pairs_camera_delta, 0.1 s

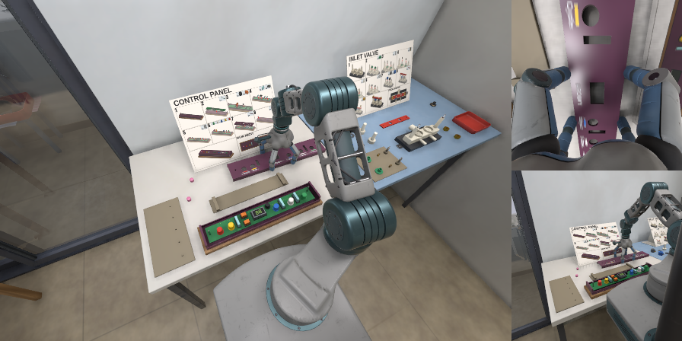R 96 -62 976, 0 61 79, 39 -73 56, 120, tips 0 -68 157, 70 0 158, 0 70 157, -69 0 158. Base. Head -23 52. Camera 759, 0 -61 -79

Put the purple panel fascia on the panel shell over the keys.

position x=-6 y=-6 z=-22 grip=-15 thumb thumb_x=+0 thumb_y=+8 thumb_z=+0 index index_x=-13 index_y=+0 index_z=+1 middle middle_x=+0 middle_y=-14 middle_z=+1 ring ring_x=+12 ring_y=+0 ring_z=+1 | base forward=+0 left=+0 turn_left=+0.0 | head pan=+0.1 tilt=+0.0
